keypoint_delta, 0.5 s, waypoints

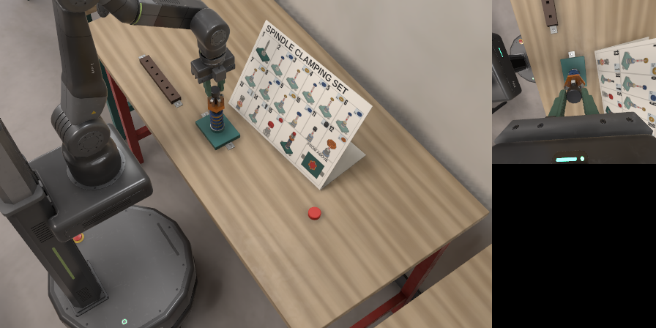R -92 1204 1047, -1 100 1, 86 1 51, 29. Base. Camera 2249, 0 83 55, 100 0 0

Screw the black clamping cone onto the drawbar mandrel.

R503499500510501543490501453 B500500500
